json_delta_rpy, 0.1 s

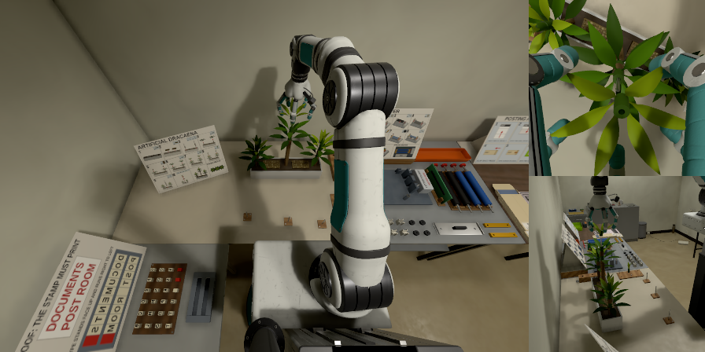R 708 56 474, 0 -3 -100, 50 87 -2, 100, tips 0 -66 147, 54 -16 146, 32 44 146, -32 44 146, -54 -16 147. Base. Head 0 57. Camera 13 187 1048, 54 0 -84, 0 -100 0

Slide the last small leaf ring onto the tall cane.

{"arm": {"grip": 0.52, "thumb": {"thumb_x": 0.0, "thumb_y": 1.0, "thumb_z": 0.1}, "index": {"index_x": -1.0, "index_y": 0.5, "index_z": 0.0}, "middle": {"middle_x": -1.5, "middle_y": -0.6, "middle_z": -0.1}, "little": {"little_x": 1.0, "little_y": 0.0, "little_z": 0.0}}}
